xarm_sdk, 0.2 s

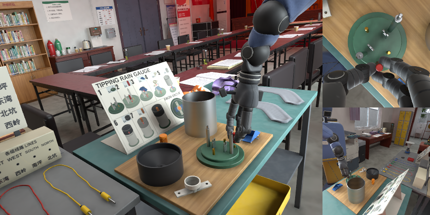R 641 99 81, 6 20 -98, 95 -30 0, 0, tips 0 -10 176, 15 14 179, -15 1 175. Camera 62 497 456, 90 -25 -35, -30 -94 -12
arm.set_servo_cartesian([640.9, 99.3, 81.1, -180.0, -11.8, 72.5])
arm.set_gripper_position(0)
arm.move_thumb(0.0, -10.4, 175.6)
arm.move_index(15.2, 14.2, 178.7)
arm.move_middle(-15.2, 1.1, 174.6)

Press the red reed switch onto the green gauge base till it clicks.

arm.set_servo_cartesian([640.7, 99.8, 80.0, -180.1, -11.5, 72.5])
arm.move_thumb(0.0, 5.3, 167.8)
arm.move_index(15.2, -6.7, 169.7)
arm.move_middle(-15.2, -3.7, 172.0)
